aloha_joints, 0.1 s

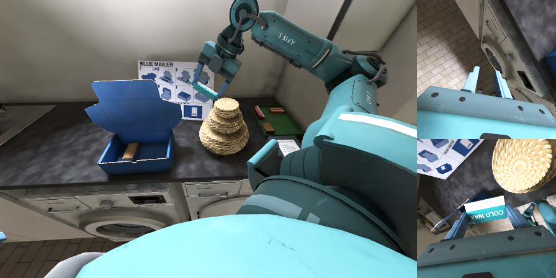R joints 121 83 -95 112 -75 86 -83, 421 -355 280, 36 25 -90, -82 -37 -43, 79. L joints 76 64 -76 128 -118 85 -111, 443 250 125, 43 4 -90, 10 -99 1, 33. Torso joints 480. Base. Head -43 44. Camera 89 -56 482, 53 -49 -69, -68 -73 0
[1.321, 1.118, -1.333, 2.231, -2.059, 1.477, -1.939, 0.30, 2.106, 1.455, -1.664, 1.963, -1.317, 1.494, -1.455, 0.72, 0.480, 0.000, 0.000, 0.000, -0.751, 0.768]

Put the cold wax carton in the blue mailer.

[1.320, 1.118, -1.333, 2.231, -2.059, 1.476, -1.939, 0.30, 2.040, 1.324, -1.678, 1.931, -1.252, 1.416, -1.492, 0.63, 0.480, 0.000, 0.000, 0.000, -0.750, 0.768]
